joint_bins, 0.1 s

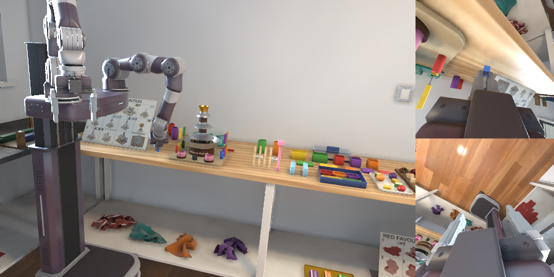R joints 46 -13 47 97 0 48 0, 277 -409 1136, 0 0 -100, -71 -70 0, 94. L joints -7 76 4 120 -76 35 32, 240 289 850, -34 60 -73, -85 -52 -4, 11. Torso joints 826. Base. Camera 896 -1207 1337, -24 94 -25, 96 26 6

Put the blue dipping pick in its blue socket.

128 128 128 128 128 128 128 255 128 117 127 134 130 123 135 22 128 128 128 128
